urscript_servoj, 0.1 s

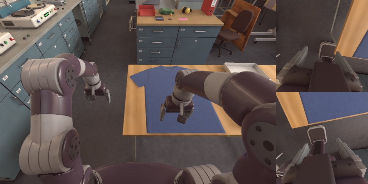R joints -7 -13 20 119 0 55 7, 314 -152 1074, 0 0 -100, 0 -100 0, 94. L joints 4 21 18 92 0 49 -4, 470 223 990, 0 0 -100, 0 -100 0, 94. Torso joints 693. Base. Head 0 48. Camera 21 6 1567, 67 0 -74, 0 -100 0
servoj([-0.1278, -0.2356, 0.3408, 2.0799, 0.0008, 0.9573, 0.1276]) # right
rq_move(0) # right
servoj([0.0740, 0.3655, 0.3128, 1.6080, -0.0007, 0.8560, -0.0736]) # left
rq_move(0) # left
set_torso([0.693])
set_base([0.000, 0.000, 0.0000])
set_head([0.0008, 0.8381])

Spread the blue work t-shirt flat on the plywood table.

servoj([-0.1370, -0.2320, 0.3402, 2.0760, -0.0008, 0.9589, 0.1374]) # right
servoj([0.0791, 0.3695, 0.3125, 1.6047, 0.0008, 0.8565, -0.0796]) # left
set_base([0.001, 0.003, -0.0057])
